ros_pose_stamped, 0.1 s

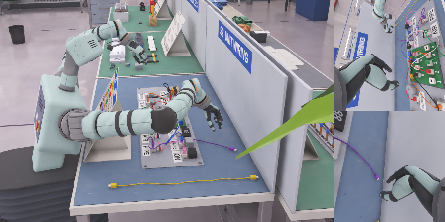R 657 -232 923, 10 -46 -88, 90 43 -12, 16, tips 13 19 105, 13 60 105, 5 36 62. L 490 238 1082, 37 20 -91, -53 85 -3, 17, tips 12 -19 104, 13 -60 105, 5 -36 62. Base. Camera -16 -1516 1660, 31 86 -42, 94 -34 -2
right_pose: {position: {x: 0.6567, y: -0.2318, z: 0.9225}, orientation: {x: 0.506, y: 0.828, z: -0.175, w: 0.165}}
right_gripper: {position: 0.0162}
right_thumb: {thumb_x: 0.0127, thumb_y: 0.0192, thumb_z: 0.1046}
right_index: {index_x: 0.0131, index_y: 0.0598, index_z: 0.1052}
right_middle: {middle_x: 0.0054, middle_y: 0.0364, middle_z: 0.0624}
left_pose: {position: {x: 0.4897, y: 0.2380, z: 1.0822}, orientation: {x: -0.274, y: 0.938, z: 0.043, w: 0.209}}
left_gripper: {position: 0.0168}
left_thumb: {thumb_x: 0.0124, thumb_y: -0.0188, thumb_z: 0.1043}
left_index: {index_x: 0.0130, index_y: -0.0600, index_z: 0.1054}
left_middle: {middle_x: 0.0052, middle_y: -0.0364, middle_z: 0.0620}
base: {forward: 0.0000, left: 0.0000, turn_left: 0.000}

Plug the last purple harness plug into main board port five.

right_pose: {position: {x: 0.6978, y: -0.2164, z: 0.8851}, orientation: {x: 0.484, y: 0.830, z: -0.157, w: 0.228}}
right_gripper: {position: 0.0163}
right_thumb: {thumb_x: 0.0128, thumb_y: 0.0194, thumb_z: 0.1044}
right_index: {index_x: 0.0130, index_y: 0.0599, index_z: 0.1052}
right_middle: {middle_x: 0.0054, middle_y: 0.0364, middle_z: 0.0631}
left_pose: {position: {x: 0.4896, y: 0.2380, z: 1.0822}, orientation: {x: -0.274, y: 0.938, z: 0.043, w: 0.209}}
left_gripper: {position: 0.0171}
left_thumb: {thumb_x: 0.0125, thumb_y: -0.0184, thumb_z: 0.1043}
left_index: {index_x: 0.0129, index_y: -0.0606, index_z: 0.1054}
left_middle: {middle_x: 0.0051, middle_y: -0.0365, middle_z: 0.0622}
